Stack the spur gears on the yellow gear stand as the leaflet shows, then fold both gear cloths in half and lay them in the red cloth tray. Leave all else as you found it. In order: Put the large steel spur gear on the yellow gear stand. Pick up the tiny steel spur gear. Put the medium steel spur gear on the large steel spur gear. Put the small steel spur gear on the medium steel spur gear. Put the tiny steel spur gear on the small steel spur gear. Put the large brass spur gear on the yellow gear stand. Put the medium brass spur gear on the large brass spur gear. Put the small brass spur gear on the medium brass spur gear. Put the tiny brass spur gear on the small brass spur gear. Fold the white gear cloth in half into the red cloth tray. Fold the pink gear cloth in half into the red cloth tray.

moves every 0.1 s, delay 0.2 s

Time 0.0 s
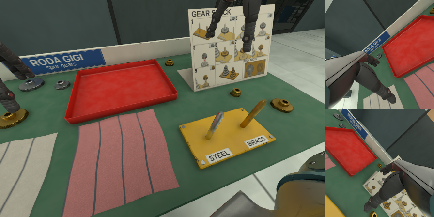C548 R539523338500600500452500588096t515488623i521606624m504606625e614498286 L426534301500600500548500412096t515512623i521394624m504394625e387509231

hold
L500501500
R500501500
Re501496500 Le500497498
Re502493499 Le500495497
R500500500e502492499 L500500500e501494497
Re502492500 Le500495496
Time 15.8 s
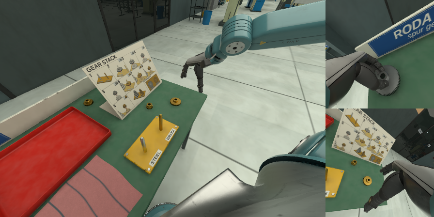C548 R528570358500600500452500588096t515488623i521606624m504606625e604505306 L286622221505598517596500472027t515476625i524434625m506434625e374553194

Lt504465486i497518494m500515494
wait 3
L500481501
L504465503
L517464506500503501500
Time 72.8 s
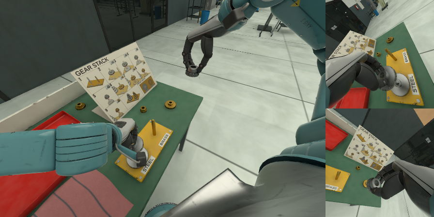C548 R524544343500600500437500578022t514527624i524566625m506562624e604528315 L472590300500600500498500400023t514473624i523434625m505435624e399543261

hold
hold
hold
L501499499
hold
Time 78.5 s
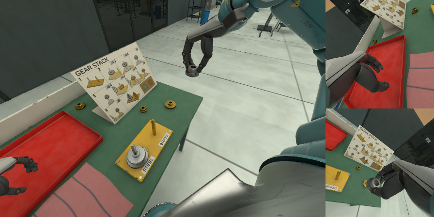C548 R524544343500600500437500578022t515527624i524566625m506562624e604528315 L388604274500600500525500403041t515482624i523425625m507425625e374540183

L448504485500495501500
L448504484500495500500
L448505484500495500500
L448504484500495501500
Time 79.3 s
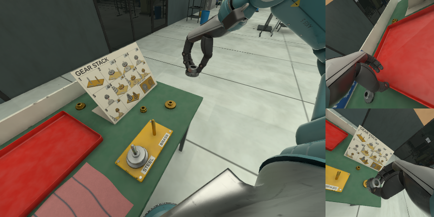C548 R524544343500600500437500578022t515527624i524566625m506562624e604528315 L343608260500600500539500408041t515482624i523425625m507425625e377539173

L448504484500495501500
L449504485500496501500e493503521
L457504487500496501500
L467501491500497501500
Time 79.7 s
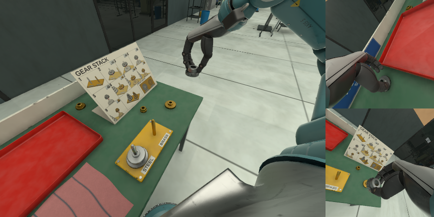C548 R524544343500600500437500578022t515527624i524566625m506562624e604528315 L320609253501600500545500411041t515482624i523425625m507425625e375540179

L483502494
hold
hold
hold
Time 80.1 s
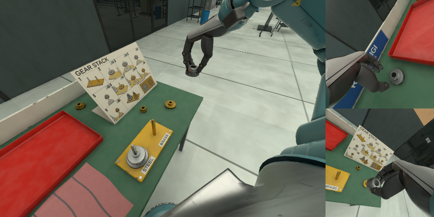C548 R524544343500600500437500578022t515527624i524566625m506562624e604528315 L309610250500600501548500412041t515482624i523425625m507425625e373542186

L508511507
L515522513499499500500
L511528510
L504526503
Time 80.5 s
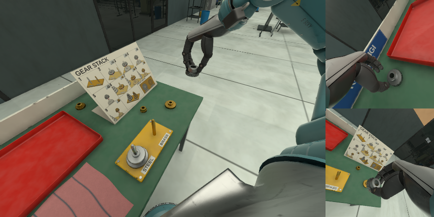C547 R524544343500600500437500578022t515527624i524566625m506562624e604528315 L310612251500600500548500412041t515482624i523425625m507425625e373542186

L501516500
hold
hold
L500500500t500497500i500502500m500502500
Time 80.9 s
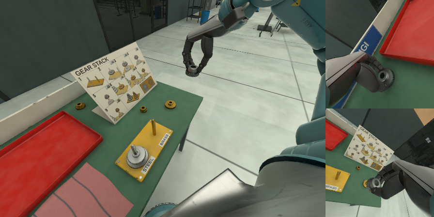C548 R524544343500600500437500578022t515527624i524566625m506562624e604528315 L313622254500600499549500413041t515482624i523425625m507425625e373545189

Lt500492500i500508500m500508500
Lt500488500i500512500m500511500
Lt500489500i500512500m500511500
Lt501495499i500501499m500500499
Lt502481494i499506497m499505497
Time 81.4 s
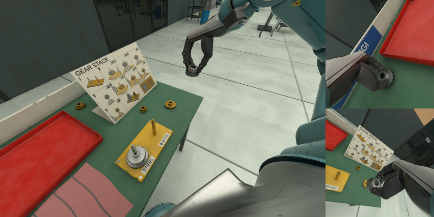C548 R524544343500600500437500578022t515527624i524566625m506562624e604528315 L313622254500600500549500413029t515476625i524432625m507432625e373545189

Lt504468487i498513494m499511494
Lt504467486i498516494m499514494
Lt504466486i497520494m500517494
Lm500517493
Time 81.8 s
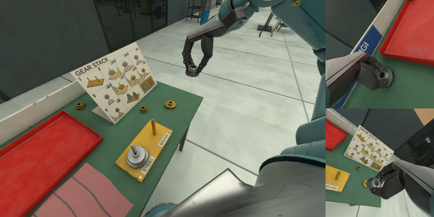C548 R524544343500600500437500578022t515527624i524566625m506562624e604528315 L313622253500600499549499413024t515472624i524433625m506434624e373545189

hold
Lm499516493
hold
L501497500
L501483500
L504467502
L517463510500502500500
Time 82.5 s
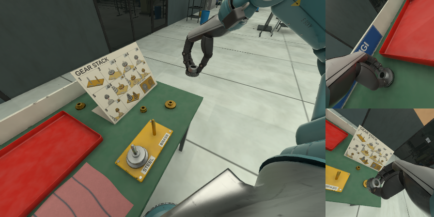C548 R524544343500600500437500578022t515527624i524566625m506562624e604528315 L314622254500600500549500413023t515472624i524433625m506435625e373545189

L533470519500504500500
L542479524500504500500
L545484526500505500500
L546486526501505500500
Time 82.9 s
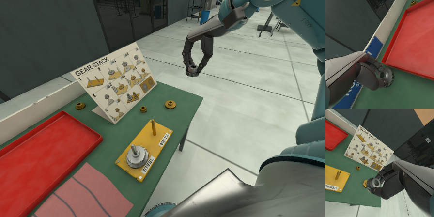C548 R524544343500600500437500578022t515527624i524566625m506562624e604528315 L321609258500600499546500411023t515472624i524433625m506435625e374540183

L547487527501505499500
L547487527500505499500e498495505
L547487527500505500500e497495510
L547486527500505500500e497497512
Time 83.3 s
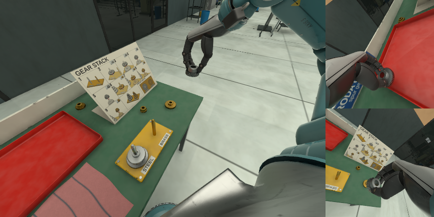C548 R524544343500600500437500578022t515527624i524566625m506562624e604528315 L340602269499600500540500408023t515472624i524433625m506435625e374539181

L547487526500505499500e496497517
L547486526500505499500
L547486525500505500500
L548487523500505500500
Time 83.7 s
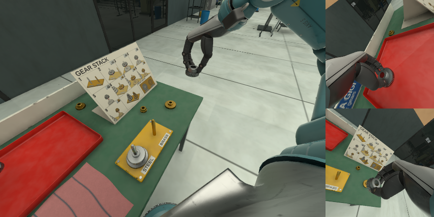C548 R524544343500600500437500578022t515527624i524566625m506562624e604528315 L361597281499600500533500406023t515472624i524433625m506435625e373538186

L549489520500505499500
L551490517500505499500
L553492513500505500500
L554492508500505500500e500495526
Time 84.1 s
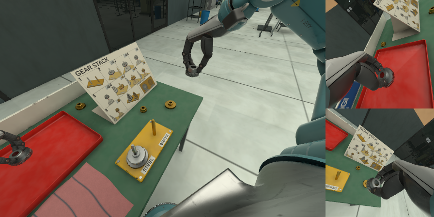C548 R524544343500600500437500578022t515527624i524566625m506562624e604528315 L381592291499600500526500403023t515472624i524433625m506435625e371537197

L554494505500505499500e501494526
L554494503500505499500e503496530
L555495503500505500500e505497535
L555495503500505500500e507497538
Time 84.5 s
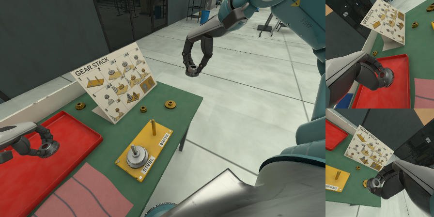C548 R524544343500600500437500578022t515527624i524566625m506562624e604528315 L405589295500600500519500402023t515472624i524433625m506435625e371535209

L555494503500506500500e511496542
L554494502500506500500e515496544
L554494503500505500500e519496546
Rt503533487i497479492 L555495503500505499500e524496547
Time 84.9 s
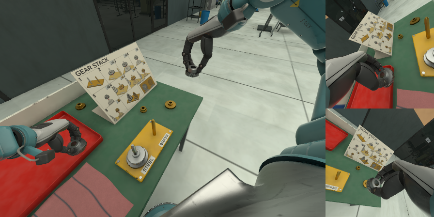C548 R524544343500600500437500578022t515527624i524566625m506562624e604528315 L428587297500600500511500401023t515472624i524433625m506435625e375534225

L555495503500505499500e528496546
L554495503500505500500e532496545
L552495503500504500500t503466486i497520493e536496542
L544500502500504500500e532499533
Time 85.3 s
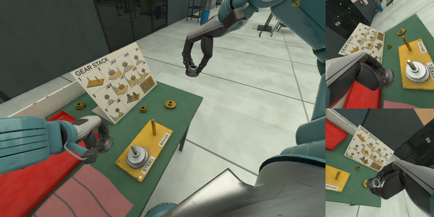C548 R524544343500600500437500578022t514527624i524566625m506562624e604528315 L452585298500600500504500400023t515472624i524433625m506435625e385532246

L533504501
L518509500500502499500
L506510500
L500507500
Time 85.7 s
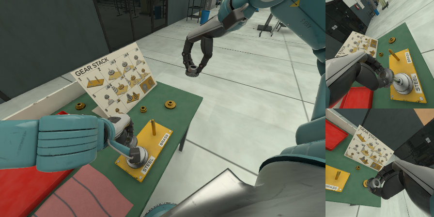C548 R524544343500600500437500578022t514527624i524566625m506562624e604528315 L471585299499600500498500400023t514472624i523433625m506435625e398532261

hold
hold
hold
hold
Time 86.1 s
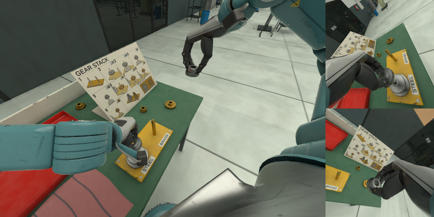C548 R524544343500600500437500578022t514527624i524566625m506562624e604528315 L473588299500600500497500400023t514472624i523434625m506435625e400534262

L498500500501499501500
L498501500
Rt506532487m499488494 L499502500
L500504500
L500505500
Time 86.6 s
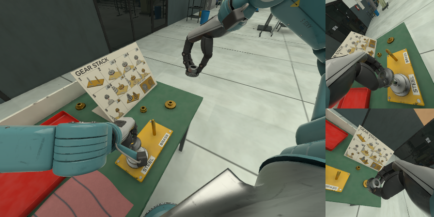C548 R524544343500600500437500578022t514527624i524566625m506562624e604528315 L472589300499600501498500400023t514472624i523434625m506435625e400534262

L500505500
L500504500
L500503500
hold
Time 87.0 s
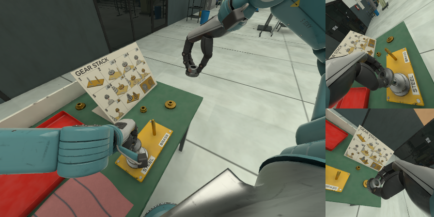C548 R524544343500600500437500578022t515527624i524566625m505562624e604528315 L472591300499600500498500400023t514472624i523434625m506435625e400536262

hold
hold
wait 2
L501499499
hold
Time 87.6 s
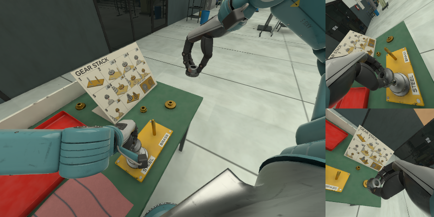C548 R524544343500600500437500578022t515527624i524566625m505562624e604528315 L472592300499600500498500400023t514472624i523434625m506434625e400537262

hold
L501510499
L501521499
L501526500499501499500e501515500
